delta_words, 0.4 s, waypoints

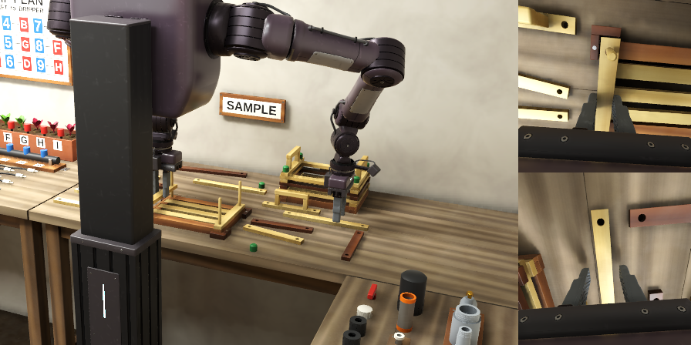R 245 704 1682, 0 100 0, -34 0 -94, 41. L -249 675 1733, 0 100 0, 94 0 -34, 21. Base. Camera 1535, 1 33 94, 100 -4 0

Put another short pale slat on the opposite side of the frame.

R left 1 down 17 away 1 close 40 L down 24 tipaway 0 open 17 B501500500
